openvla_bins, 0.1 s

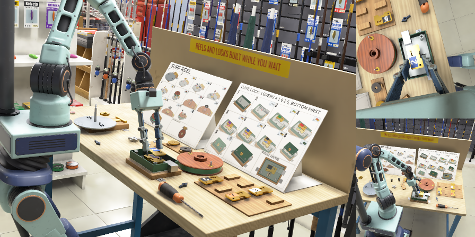R -87 87 1677, 13 99 -4, -81 9 -58, 41. Base. Camera 1480, 9 -96 -27

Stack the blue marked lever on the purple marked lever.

128 129 129 128 128 128 54 128 128 128
